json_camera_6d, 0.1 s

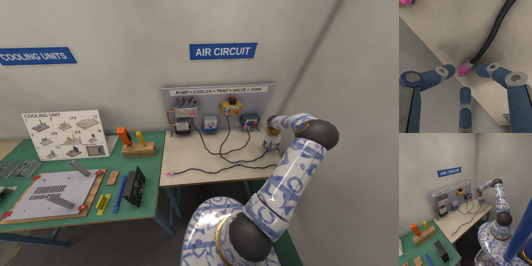R 476 92 884, 32 59 74, -51 -55 66, 36, tips 0 -26 147, 22 13 147, -22 13 146. Base. Camera 736, 0 -69 -72
{"arm": {"position": [0.476, 0.092, 0.884], "rotation": [-0.796, 0.591, -0.130, -0.514, -0.547, 0.661], "gripper": 0.036, "thumb": [0.000, -0.026, 0.147], "index": [0.022, 0.013, 0.147], "middle": [-0.022, 0.013, 0.146]}, "base": [0.000, 0.000, 0.000]}

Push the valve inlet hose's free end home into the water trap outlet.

{"arm": {"position": [0.475, 0.105, 0.896], "rotation": [-0.789, 0.600, -0.131, -0.524, -0.546, 0.653], "gripper": 0.027, "thumb": [0.000, -0.021, 0.147], "index": [0.018, 0.011, 0.147], "middle": [-0.018, 0.011, 0.146]}, "base": [0.000, 0.000, 0.000]}
